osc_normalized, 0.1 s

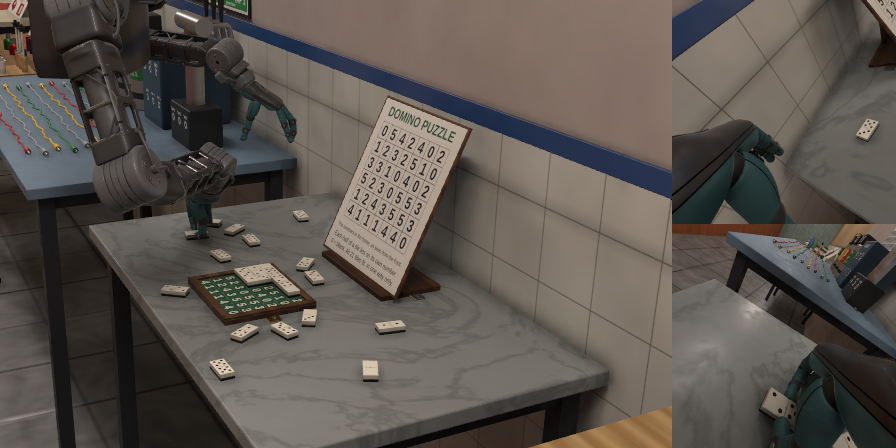R 177 38 2, -1 -1 -100, -41 91 0, 11, tips 17 28 107, 18 65 108, 6 44 74, -10 41 66. L 295 352 155, 0 0 -100, -100 0 0, 96, tips 15 12 123, 21 -106 124, 4 -106 125, -13 -107 122. Camera 586 -1941 755, -5 94 -34, 100 6 2

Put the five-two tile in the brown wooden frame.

[0.000, 0.000, 0.003, 0.000, 0.000, 0.000, 1.00, 0.000, 0.006, -0.001, 0.000, 0.000, 0.000, 0.000, 0.000, 0.000, 0.000, 0.000, 0.000, 0.000, 0.000, 0.000, 0.000, 0.000, 0.000, -1.00, 0.000, 0.000, 0.000, 0.000, 0.000, 0.000, 0.000, 0.000, 0.000, 0.000, 0.000, 0.000]
